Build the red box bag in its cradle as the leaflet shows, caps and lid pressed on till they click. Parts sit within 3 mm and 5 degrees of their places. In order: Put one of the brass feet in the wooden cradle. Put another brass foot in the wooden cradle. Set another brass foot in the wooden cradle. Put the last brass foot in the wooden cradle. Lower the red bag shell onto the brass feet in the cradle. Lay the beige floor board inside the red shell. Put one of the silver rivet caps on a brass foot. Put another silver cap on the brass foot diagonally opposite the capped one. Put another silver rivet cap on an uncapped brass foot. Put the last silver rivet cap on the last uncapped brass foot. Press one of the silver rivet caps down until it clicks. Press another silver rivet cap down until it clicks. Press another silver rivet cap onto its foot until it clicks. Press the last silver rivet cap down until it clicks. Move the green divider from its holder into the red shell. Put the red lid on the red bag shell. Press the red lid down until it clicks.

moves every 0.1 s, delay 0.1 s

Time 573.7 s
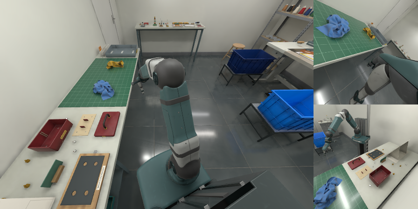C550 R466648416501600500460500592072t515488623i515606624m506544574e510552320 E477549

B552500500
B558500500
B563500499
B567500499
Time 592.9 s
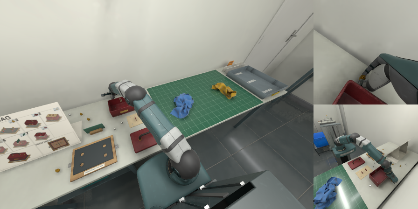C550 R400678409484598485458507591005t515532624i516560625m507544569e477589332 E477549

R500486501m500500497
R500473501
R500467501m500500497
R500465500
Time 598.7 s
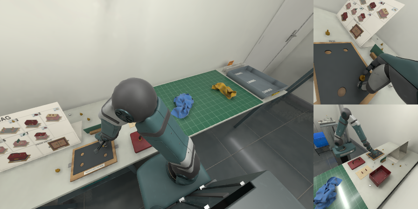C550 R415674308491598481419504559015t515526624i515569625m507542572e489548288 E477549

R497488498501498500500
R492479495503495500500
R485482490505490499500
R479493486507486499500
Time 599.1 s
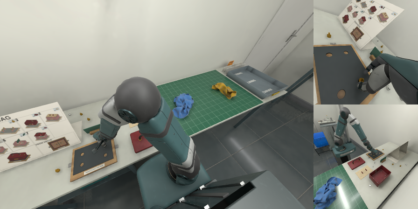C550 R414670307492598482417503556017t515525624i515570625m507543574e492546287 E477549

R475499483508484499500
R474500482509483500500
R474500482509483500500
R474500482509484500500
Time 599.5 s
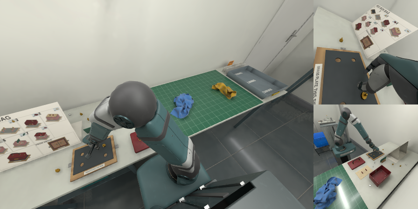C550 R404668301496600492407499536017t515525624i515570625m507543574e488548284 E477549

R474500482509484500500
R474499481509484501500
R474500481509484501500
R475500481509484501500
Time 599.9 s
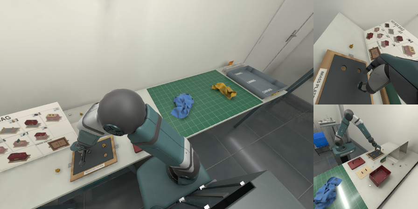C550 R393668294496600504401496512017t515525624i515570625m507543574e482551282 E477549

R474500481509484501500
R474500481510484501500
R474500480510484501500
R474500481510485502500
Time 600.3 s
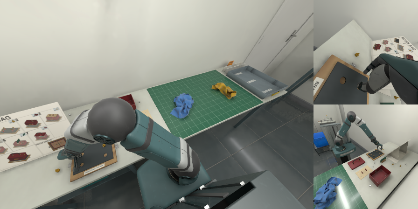C550 R382668287493598517401495488017t515525624i515570625m507543574e476555279 E477549

R474501481510485502500
R473500480510485502500
R473500480510485502500
R474500481510485502500
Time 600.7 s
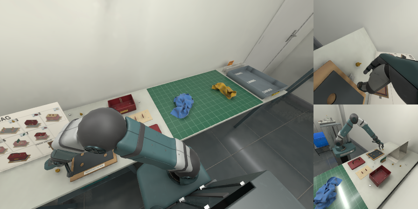C550 R371668280485595529406496465017t515525624i515570625m507543574e470560276 E477549

R479501484509487502500
R484500488507491502500
R489500491504494502500
R493500494503496501500
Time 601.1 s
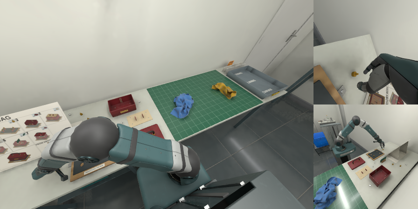C550 R362668273477590537414499448017t515525624i515570625m507543574e466565273 E477549

R496500497
R497499498501499501500
hold
hold
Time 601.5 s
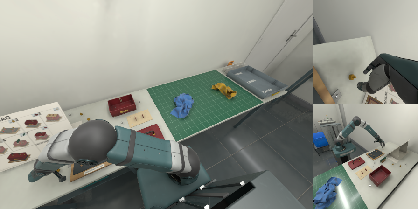C550 R359668272474588539416500445017t515525624i515570625m507543574e465566272 E477549

R501500500500500500500
hold
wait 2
R500513500
R501524500
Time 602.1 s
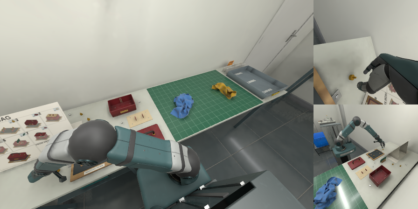C550 R359668272474588539417500445017t515525624i515570625m507543574e465566272 E477549

R501524500
R501515500
R501510500
R500509500
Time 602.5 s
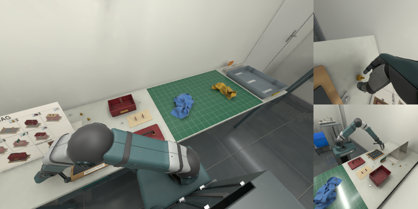C550 R359677272474588539417500445017t515525624i515570625m507543574e461570272 E477549

R500506500
hold
hold
R500501500
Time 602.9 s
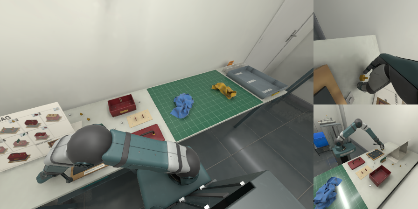C550 R359679272474588539417500445017t515525624i515570625m507543574e460571272 E477549

Ri500499500
hold
Rt501499501i501499500
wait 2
R499500501
R497499501t501506500i500495500
Rt500506500
R499499500t500506500i500495500
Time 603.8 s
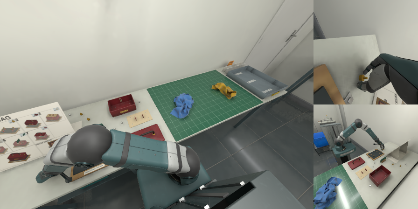C550 R359679272474588539417500445013t515527625i516567626m507543574e460572272 E477549

Rt500505500i500495500
Rt500505500i500495500
Rt500506500i500494500
Rt500503499i500497499
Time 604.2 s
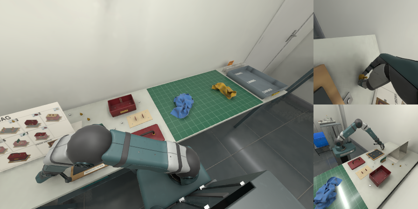C550 R358679272474588539417500445006t515532625i515562626m507543574e460572272 E477549

Rt500507497i501493497m500500498
Rt501511496i502489496m500500497
Rm500500497
Rt501511497m500500497
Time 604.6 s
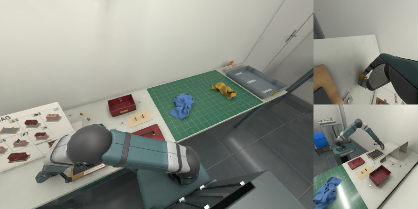C550 R358679272474588539417500445004t515533624i516561625m507543572e460572272 E477549

Rm500500497
Rt501508498i501493498m500500497
Rt500505499i500496499m500500497
Rm500500497
R500497500m500501498
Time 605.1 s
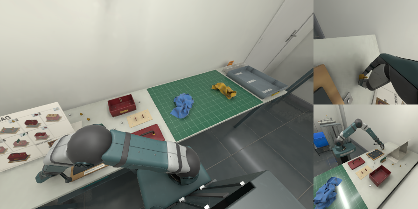C550 R358679272474588539417500445005t515533625i515561625m507544567e460572272 E477549

R500486500
R502474500
R510467502
R520467504500501500500m500500501
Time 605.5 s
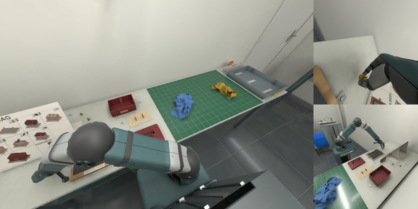C550 R359672272474588539417500445005t515533625i515561625m507545566e462569272 E477549

R534477508
R545490510500502499500t501506498
R549498511500502499500t501507498i501494498
R548502511500502499500t501508498i501492498m500500499
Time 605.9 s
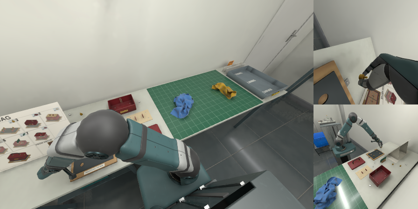C550 R374664275475588540416500446005t515533624i515562625m507544566e473557273 E477549

R541505510500502500500t501508498i501491498m500500498
R532507508500502500500t501510497i502490497m500500497
R520511506t501509497i501492497
R511514504500501499500t501505498i501495498
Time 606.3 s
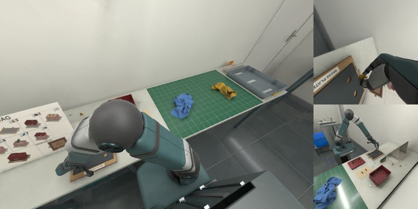C550 R390666279475588540414499449005t515533624i516561625m507545564e482550274 E477549

R505514502t501505499m499500501
R502512501i501495499m499500502
R500508500
R500505500m500500502
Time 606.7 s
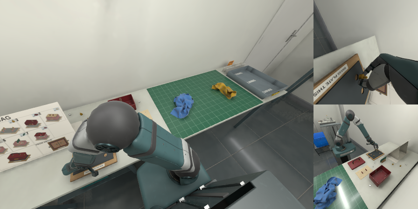C550 R392671279476588540414500449005t515533624i516562625m506544565e480552275 E477549

R500503500
hold
hold
R500500500
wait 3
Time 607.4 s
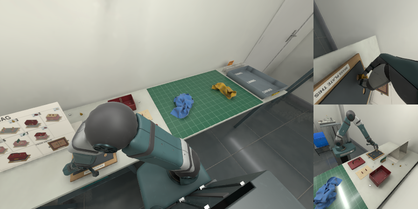C550 R392673279476588540414500449005t515533625i516562625m506544566e479553275 E477549

R500502501
R500504501
R500504501
R500503500
R500502500
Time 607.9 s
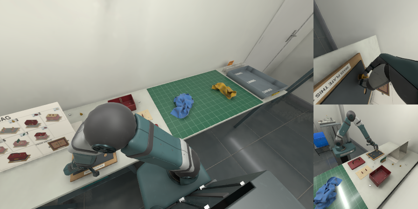C550 R392674280476588540414500449005t515533625i516562625m506544566e478553275 E477549

R500502500
hold
Rt500504499i500496499
Rt500501500i500499500
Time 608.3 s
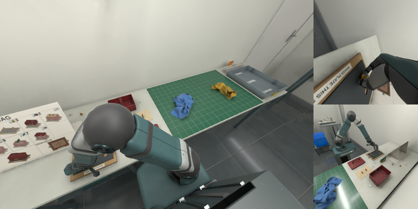C550 R392675280476588540414500449005t515533625i516562625m506544566e477554275 E477549

Rt500499500i500501500
Rt500497500i500503500
Rt500495500i500505500
Rt500493500i500506500m500500502
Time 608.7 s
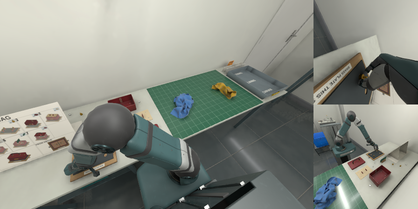C550 R392675280476588540414500449008t515531625i516563626m506544566e477554275 E477549

Rt500495500
Rm500500502
Rm500500502
Rm500500502
Rm500500502
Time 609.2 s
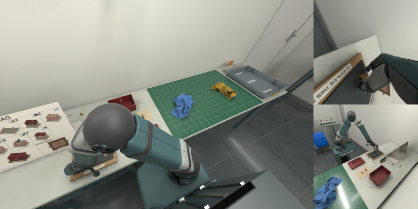C550 R392675280476588540414500449017t515525625i516569626m506544570e477554275 E477549

Rm500500502
Rm500500502
Rm500500502
Rm500500502
Rm500500502
R500500499
R499499499
hold
R500500500i499499500
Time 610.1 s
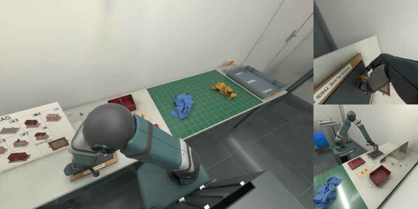C550 R392675279476588540414500449017t515525625i516569626m506544574e477554275 E477549

Rt500506500i499494500
Ri500494500
R500500500t500506500i500493500
Rt500505500i501493500
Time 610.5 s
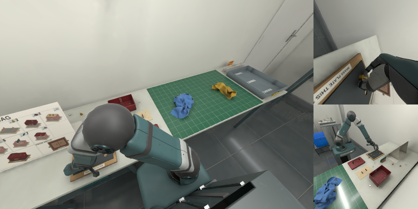C550 R391675279476588540414500449011t515529625i515565626m506544574e477554275 E477549

Rt500505500i501493500
Rt500505499i500499499
Ri501493498
Rt500505498i501491497m500499497
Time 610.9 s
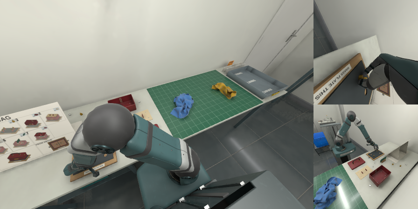C550 R391675279476588540414500449005t515533625i515562627m506544574e477554275 E477549

Rm500500497
Rm500500497
Rm500500497
hold
Rm500500497
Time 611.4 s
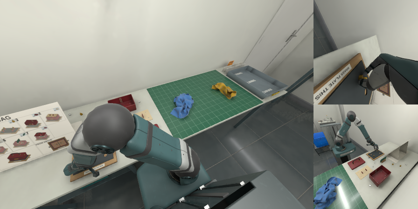C550 R391675279476588540414500449005t515533624i515561626m506544571e477554275 E477549

hold
R500500501
R499500501
R499500501
R499500501
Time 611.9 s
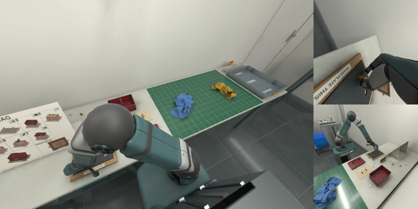C550 R391675280476588540414500449005t515533624i515561626m507544567e477554275 E477549

hold
Rt501504499i501495499m500500499
Rt500502500i500499500
Rt500499500i500501500m500500501
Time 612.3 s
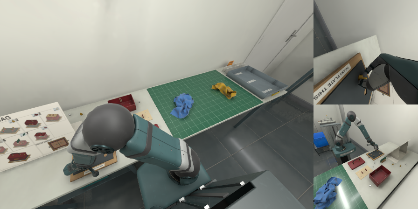C550 R391675280476588540414500449005t515532624i516560626m507544567e477554275 E477549

Rt500497500i500503500m500500501
Rt500495500i500505500
Rt500493499i500508499m500500502
Rt500496500
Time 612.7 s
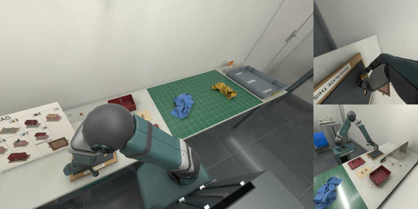C550 R391675280476588540414500449011t515528625i516564626m507544568e477554275 E477549

Ri499503500m500500502
Rm500500502
R500500500i500499500m500500502
Rm500500502
Rm500500502
hold
R500498501t500499500i500501500m499500502
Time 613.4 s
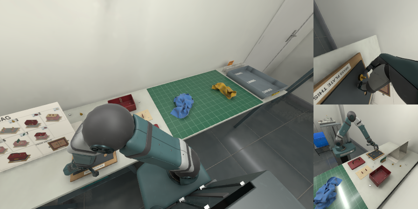C550 R391675280476588540414500449016t515525625i515568625m507544572e477554275 E477549

R499487503498502500500
R499476507496505501500m500500501
R499478513493510501500
R498488519491514501500
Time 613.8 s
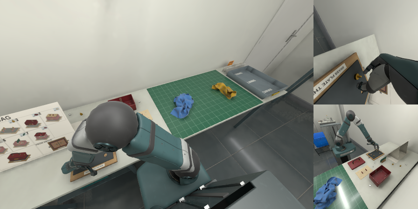C550 R390670281477589539412498452017t515524625i516569625m506544574e480552275 E477549

R496494523490515502500
R496494523489516502500
R498493524489516502500
R498494524489516503500
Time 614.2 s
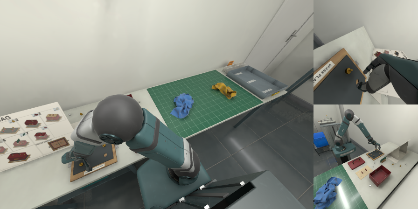C550 R389666289483594530404491473018t515524625i515570625m506544574e482551279 E477549

R498494524490516503500
R498494524490516503500
R498494524489516503500
R498494524489516503500
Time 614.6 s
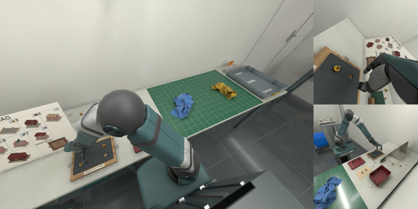C550 R388663298485597518401485498018t515524625i515570625m506544574e483550282 E477549

R498494524490515504500
R498494524490515504500
R498494524489515504500
R498494524489515504500
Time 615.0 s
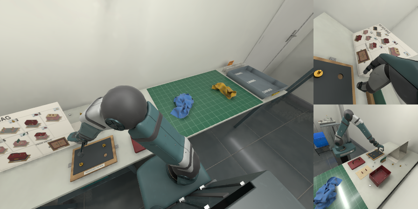C550 R387661307483598506404482523018t515524625i515570625m506544574e483551286 E477549

R499494524489515505500
R499494524489515505500
R499494525489515505500
R499494525490515505500
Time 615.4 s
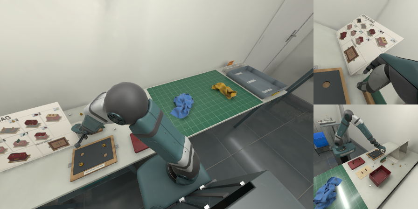C550 R386658316477597495413482547018t515524625i515570625m506544574e484551289 E477549

R499495524490515505500
R499495524489515506500
R499494524489515506500
R499494525490515506500
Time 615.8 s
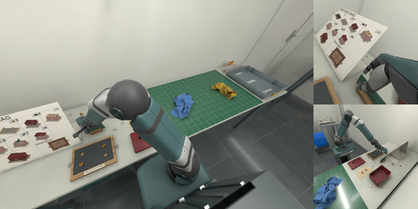C550 R384656326468593485427485567018t515524625i515570625m506544574e484552292 E477549

R499494525490515506500
R499495525489515506500
R496497528489515506500
R492500532490514507500
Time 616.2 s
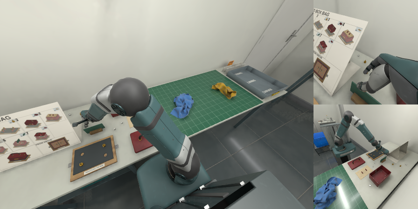C550 R383653335456587479445492583018t515524625i515570625m506544574e484553296 E477549

R483506538492513506500
R476512542494511505500
R470518543497507503500
R468520541499504501500
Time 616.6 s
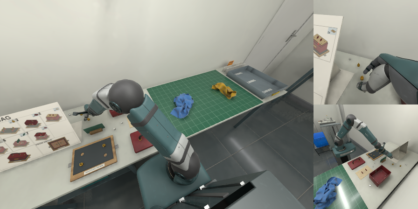C550 R375655350445580478462500592018t515524625i515570625m506544574e478560303 E477549

R467521540500503500500
R468521539
R474518532501502501500
R481513524
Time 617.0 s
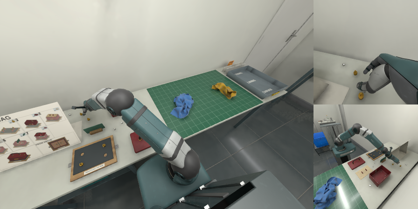C550 R361664366444580479466501594018t515524625i515570625m506544574e467577312 E477549

R488508516
R492505511
R495503507
R497502504500500500500
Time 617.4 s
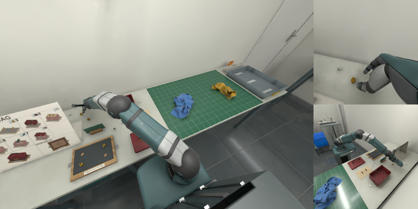C550 R355668374443580480467500595018t515524625i515570625m506544574e463588316 E477549

hold
R500500501
hold
hold
R492509497500499500500
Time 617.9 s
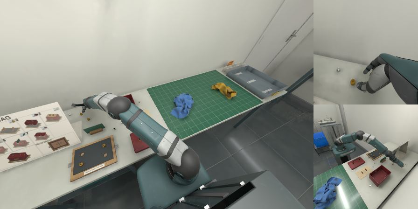C550 R354669375443580480468500595018t515524625i515570625m506544574e463590316 E477549

R485518495500498500500
R483520494500498500500
R487515496
R492510497
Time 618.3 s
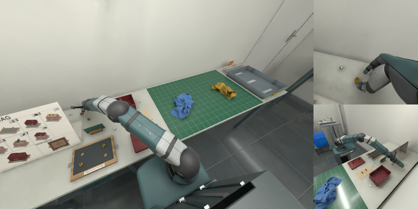C550 R349674373444580479466500594018t515524625i515570625m506544574e460597316 E477549

R494509498500499500500
R495508498
R495507498
R497504499
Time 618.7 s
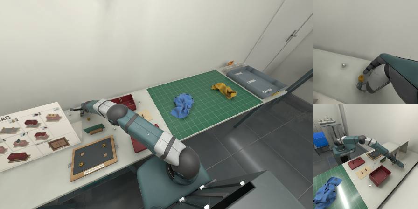C550 R346678372444580479465500594018t515524625i515570625m506544574e458603316 E477549

hold
R500503500
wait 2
R500500500
R500499500t499505500i500496500
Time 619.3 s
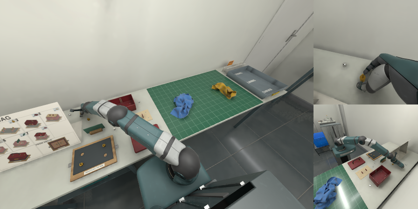C550 R345679372444580478464500593017t516525624i515570625m506544574e457604316 E477549

R500498500
Rt500505500i500496500
Rt500505500i500495500
Rt500504500
